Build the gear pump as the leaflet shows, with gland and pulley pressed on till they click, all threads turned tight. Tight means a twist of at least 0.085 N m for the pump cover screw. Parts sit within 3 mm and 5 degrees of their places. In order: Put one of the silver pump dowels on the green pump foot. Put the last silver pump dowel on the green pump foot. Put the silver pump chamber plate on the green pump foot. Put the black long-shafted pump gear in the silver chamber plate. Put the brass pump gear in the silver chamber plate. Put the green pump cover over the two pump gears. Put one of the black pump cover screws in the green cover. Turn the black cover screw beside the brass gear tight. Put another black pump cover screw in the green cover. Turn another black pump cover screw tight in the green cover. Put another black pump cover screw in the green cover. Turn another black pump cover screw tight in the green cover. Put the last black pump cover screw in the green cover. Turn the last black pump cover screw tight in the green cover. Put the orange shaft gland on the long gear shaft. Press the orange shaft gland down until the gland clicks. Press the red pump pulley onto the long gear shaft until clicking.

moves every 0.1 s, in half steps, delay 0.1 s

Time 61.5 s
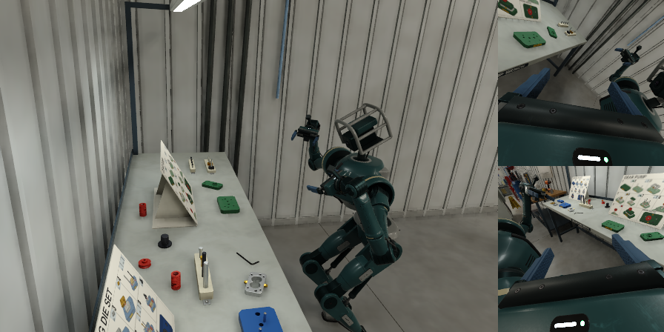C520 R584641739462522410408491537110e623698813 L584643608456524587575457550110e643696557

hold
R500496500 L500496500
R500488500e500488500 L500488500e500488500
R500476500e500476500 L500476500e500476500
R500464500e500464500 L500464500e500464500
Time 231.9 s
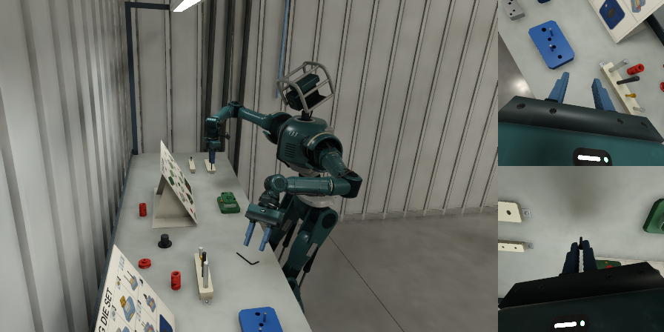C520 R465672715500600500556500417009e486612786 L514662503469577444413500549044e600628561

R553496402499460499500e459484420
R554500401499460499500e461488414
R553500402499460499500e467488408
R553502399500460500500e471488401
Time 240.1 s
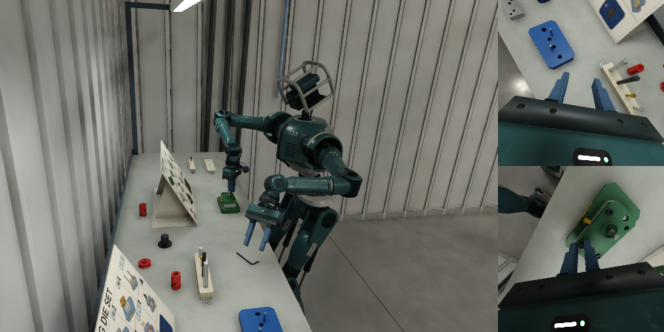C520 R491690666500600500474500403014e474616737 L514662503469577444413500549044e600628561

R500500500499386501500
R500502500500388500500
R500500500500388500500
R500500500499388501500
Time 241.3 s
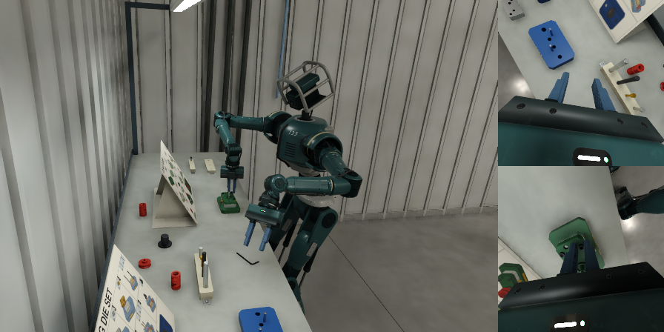C520 R491690666500600500600500500014e474618738 L514662503469577444413500549044e600628561

R500500500500590500500e501496496
R500500500501612499500
R499500499501614499500
R497500500501614499500e501492499
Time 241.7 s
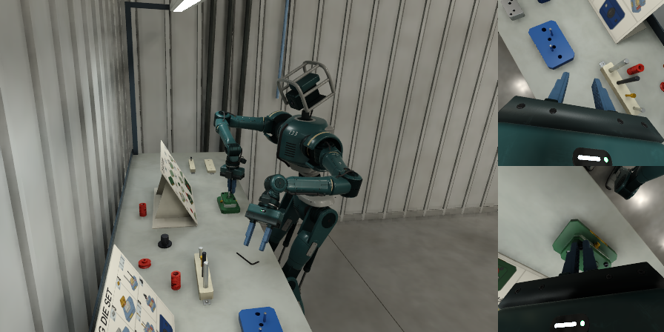C520 R491690666500600500582500442009e474618737 L514662503469577444413500549044e600628561

R497500500500614500500
R497500500501614501500
R497500500500612500500
R496500502500612500500
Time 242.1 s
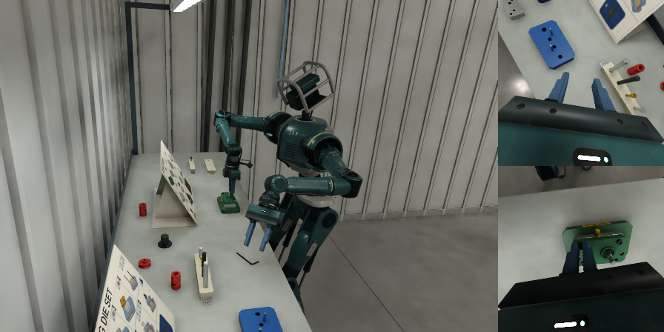C520 R491690666500600500514500401009e474617737 L514662503469577444413500549044e600628561

R497500503501614499500e501490499
R497500503503614500500
R497500503503612500500
R497500503503612500500
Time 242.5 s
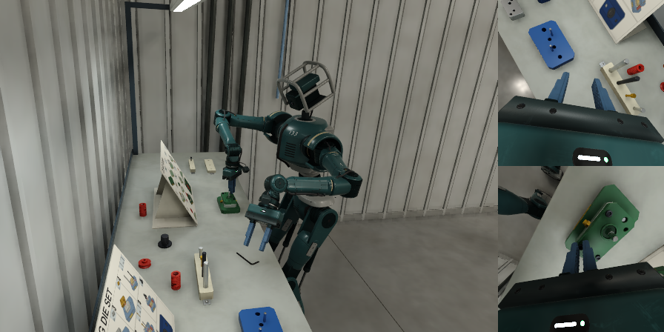C520 R491690666500600499437500422009e474615737 L514662503469577444413500549044e600628561

R499500504503614500500
R499500504503614500500
R499500504501614499500
R499500504501612499500e501490499
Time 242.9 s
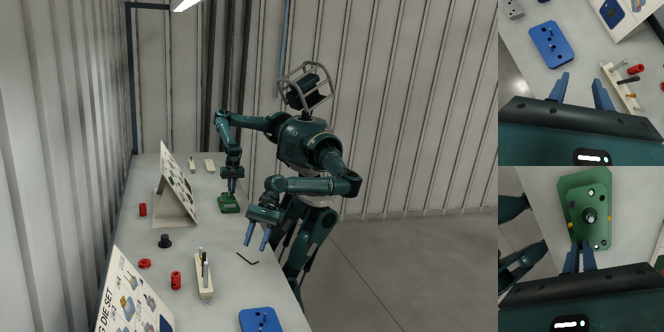C520 R491690666500600499400500492009e474615737 L514662503469577444413500549044e600628561

R500500506503614500500
R500500506503614500500
R500500506501612499500
R502500504503612497500e501492499
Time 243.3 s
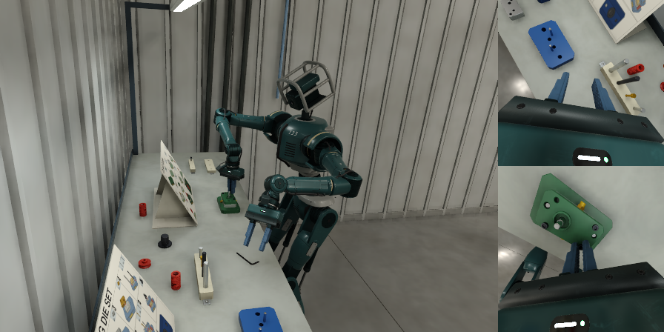C520 R491690666499600499426500567009e474614737 L514662503469577444413500549044e600628561

R502500504503614497500
R502500504503614497500
R502500504501612499500
R502500504501612499500e503488497
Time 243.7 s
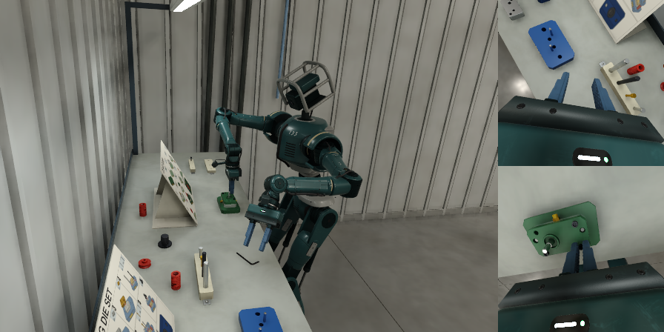C520 R491690666500600499499501600009e474612736 L514662503469577444413500549044e600628561

R503500503501612499500
R503500503501614499500
R501500501501598499510
R501500501501522499505
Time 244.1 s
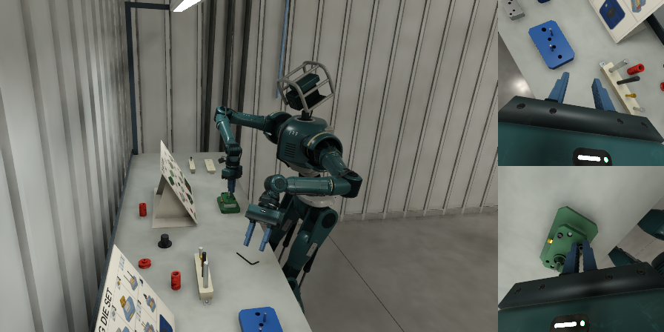C520 R491690666499600499564501577009e475611736 L514662503469577444413500549044e600628561

R500498500501440499500
R500500500500396500500
R500500500499388501500e499504501
R500500500499386501500
